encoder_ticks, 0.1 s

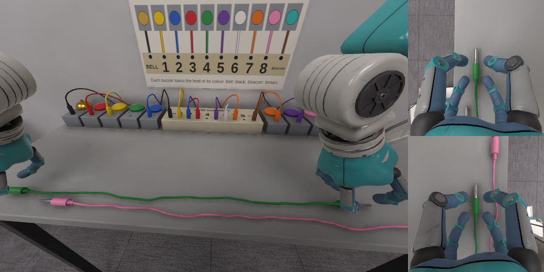R joints 97 37 -122 119 84 -77 -32, 320 -270 50, -3 -56 -83, -68 62 -39, 34, tips 0 -24 123, 23 0 123, 0 24 123, -24 0 123. L joints 81 63 -111 122 64 -87 -56, 350 389 51, 2 56 -83, 74 54 39, 34, tips 0 24 123, 24 0 123, 0 -24 123, -24 0 123. Torso joints 426. Base. Head 0 35. Camera 165 0 276, 82 0 -57, 0 -100 0
3148,2465,658,3407,3000,1168,1683,34,0,-24,123,23,0,123,0,24,123,-24,0,123,2970,2762,785,3431,2776,1057,1416,34,0,24,123,24,0,123,0,-24,123,-24,0,123,426,0,0,2048,2049,2446

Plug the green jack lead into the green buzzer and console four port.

3145,2463,657,3406,2998,1169,1684,34,0,-24,124,24,0,123,0,24,124,-25,0,123,2967,2760,784,3429,2773,1058,1417,35,0,24,123,24,0,123,0,-23,123,-24,0,123,426,0,0,2048,2049,2445
